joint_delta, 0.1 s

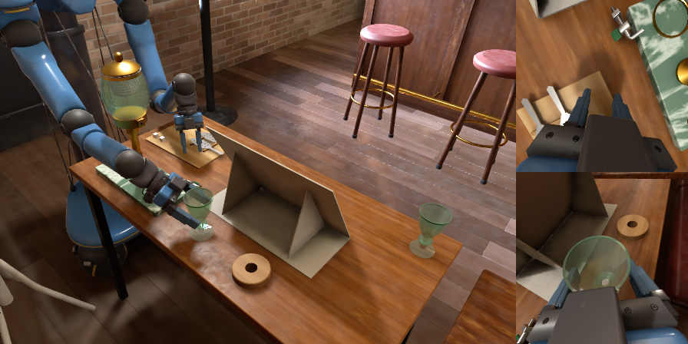R joints 6 50 49 34 -55 -42, 860 -194 824, 72 38 -58, 47 -88 0, 86. L joints -17 24 106 7 -110 -15, 574 35 794, 30 -21 -93, -58 -82 0, 42. Torso joints 477. Base. Camera 1486 -713 1551, -51 62 -59, 77 64 2

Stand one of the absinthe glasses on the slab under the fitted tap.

R500499501500499501475 B500500500
